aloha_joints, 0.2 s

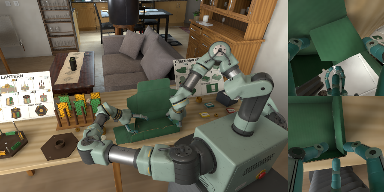R joints 129 -4 -125 121 -104 76 44, 405 -32 895, 34 -28 -90, -68 -73 -3, 33, tips 0 -26 147, 22 13 147, -20 12 145. L joints 73 48 -80 83 -70 77 -12, 523 148 860, -9 -81 -58, 99 -15 7, 109, tips 0 62 147, 53 -31 146, -54 -32 147. Torso joints 266. Base. Camera -227 502 1605, 74 -37 -56, -44 -90 1
[1.282, 0.845, -1.392, 1.452, -1.220, 1.344, -0.218, 0.77, 0.000, 0.062, 0.147, 0.053, -0.031, 0.146, -0.054, -0.032, 0.147, 2.250, -0.074, -2.185, 2.109, -1.818, 1.323, 0.776, 0.23, 0.000, -0.026, 0.147, 0.022, 0.013, 0.147, -0.020, 0.012, 0.145, 0.266, 0.000, 0.000, 0.000]

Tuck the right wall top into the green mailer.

[1.249, 0.854, -1.383, 1.459, -1.216, 1.312, -0.264, 0.86, 0.000, 0.044, 0.146, 0.097, -0.026, 0.132, -0.055, -0.032, 0.147, 2.224, -0.088, -2.197, 2.089, -1.812, 1.320, 0.754, 0.25, 0.000, -0.025, 0.146, 0.022, 0.012, 0.146, -0.022, 0.012, 0.147, 0.265, 0.000, 0.000, 0.001]
